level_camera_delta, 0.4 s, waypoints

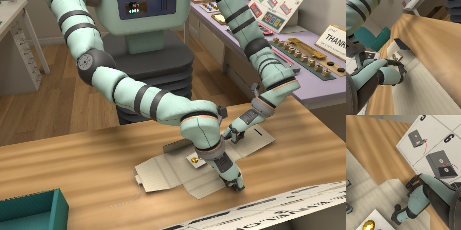R 115 502 373, -1 92 40, 62 32 -72, 32, tips 13 9 91, 13 72 91, 5 36 62. L 173 504 488, -3 100 -1, 88 3 48, 0, tips 28 -65 79, 24 -92 102, 5 -34 54. Base. Camera 1290, -1 63 78, 100 2 0

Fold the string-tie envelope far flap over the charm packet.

R497488506501500501498t500500500i500496501m500500500 L500507502502501496500t500500500i502507503m500500500 B501500500
